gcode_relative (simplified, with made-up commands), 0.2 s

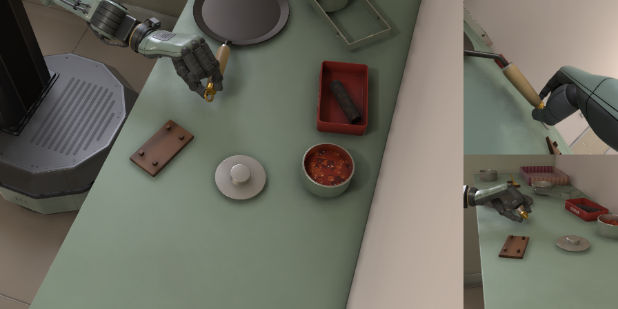R 665 -185 50, 70 -33 -63, 69 9 72, 12, tips 19 34 149, 21 77 151, 8 52 89, -13 48 79. Camera 1010 -949 1122, -19 49 -85, 93 36 0

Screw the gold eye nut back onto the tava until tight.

G91 G1 X0.7 Y0.3 Z0.0 A0.0 B0.0 C0.0 S6.7
M100 (thumb) 0.1 2.1 0.0
M100 (index) -0.3 -0.5 -0.3
